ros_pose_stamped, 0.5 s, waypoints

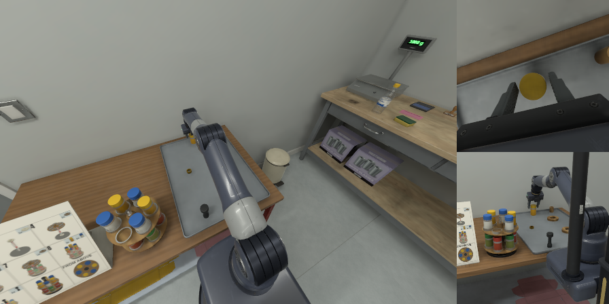R 825 -21 70, 42 -2 -91, -3 -100 0, 56. Base. Camera 15 117 708, 63 -31 -71, -45 -89 0
pose: {position: {x: 0.8248, y: -0.0214, z: 0.0702}, orientation: {x: 0.976, y: -0.015, z: 0.218, w: 0.006}}
gripper: {position: 0.0561}
base: {forward: 0.0000, left: 0.0000, turn_left: 0.000}

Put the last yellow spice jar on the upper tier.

pose: {position: {x: 0.8251, y: -0.0216, z: 0.0658}, orientation: {x: 0.976, y: -0.014, z: 0.216, w: 0.005}}
gripper: {position: 0.0361}
base: {forward: 0.0002, left: -0.0003, turn_left: 0.000}
